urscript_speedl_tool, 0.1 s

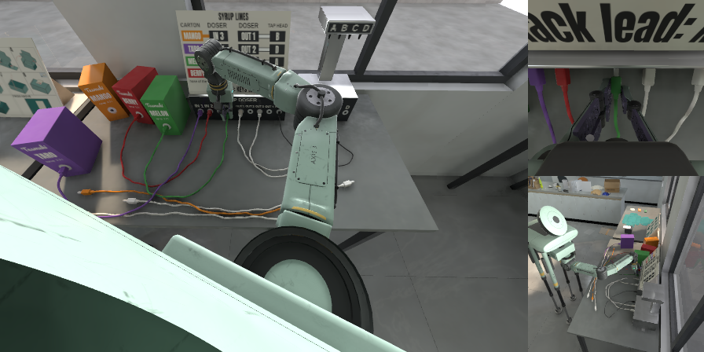R -156 483 627, 0 98 21, 100 0 -2, 15. Base. Head 24 57. Camera 548, 0 84 55, 100 0 0

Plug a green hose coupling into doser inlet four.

speedl(in_tool([0.021, 0.000, 0.003, 0.01, 0.04, 0.00]), a=5)
rq_move(236)
set_base([0.000, 0.000, 0.00])
set_head([0.00, 0.00])
